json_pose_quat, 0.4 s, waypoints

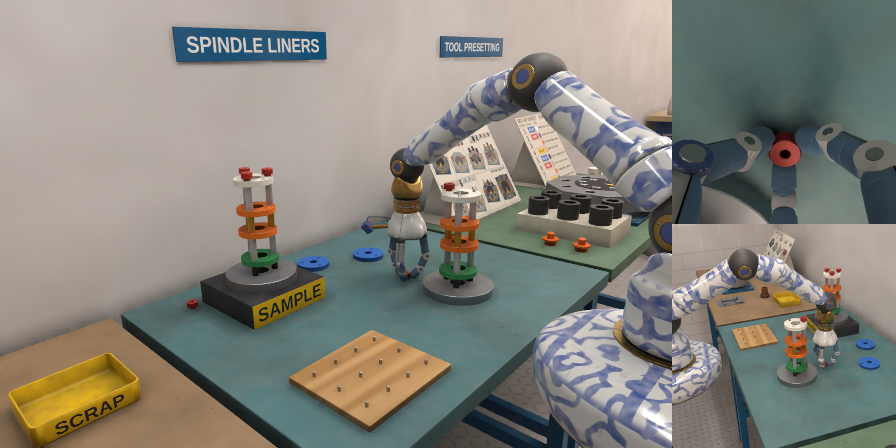R 612 -79 837, 0 1 -100, 37 -93 -1, 17, tips 0 -16 147, 15 9 147, -14 8 147. Base. Camera -78 755 1289, 71 -64 -29, -68 -73 -4
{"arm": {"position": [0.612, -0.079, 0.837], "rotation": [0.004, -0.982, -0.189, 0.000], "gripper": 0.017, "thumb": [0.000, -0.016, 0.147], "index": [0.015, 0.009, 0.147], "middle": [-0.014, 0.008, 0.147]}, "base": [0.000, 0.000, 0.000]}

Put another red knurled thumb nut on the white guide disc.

{"arm": {"position": [0.612, -0.079, 0.868], "rotation": [0.004, -0.981, -0.194, 0.000], "gripper": 0.001, "thumb": [0.000, -0.009, 0.144], "index": [0.006, 0.004, 0.142], "middle": [-0.006, 0.004, 0.142]}}
